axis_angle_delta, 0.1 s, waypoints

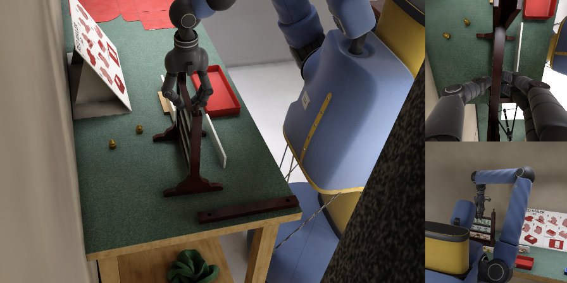R 605 112 236, -5 0 -100, -100 2 5, 16, tips 0 -19 177, 15 19 178, -15 19 178. Base. Camera 830 1099 1010, -22 -71 -67, -97 24 6

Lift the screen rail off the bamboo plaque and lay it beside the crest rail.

position: 0.0 0.0 0.1; gripper: 0.0; thumb: 0.0 0.1 0.0; index: 0.0 -0.1 0.0; middle: 0.0 -0.1 0.0
base: 0.0 0.0 0.1
